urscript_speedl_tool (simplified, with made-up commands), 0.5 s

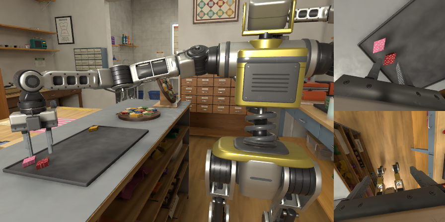R 515 18 1045, 0 100 0, 96 0 -29, 110. L -382 258 578, 0 100 0, 90 0 43, 41. Base. Camera 313, 0 24 97, 100 1 0

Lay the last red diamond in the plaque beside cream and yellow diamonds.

right: speedl(in_tool([0.000, 0.000, 0.000, 0.00, 0.00, 0.00]), a=5)
right: rq_move(0)
left: speedl(in_tool([0.000, 0.000, 0.049, 0.00, 0.00, 0.01]), a=5)
left: rq_move(176)
set_base([0.000, 0.000, 0.000])
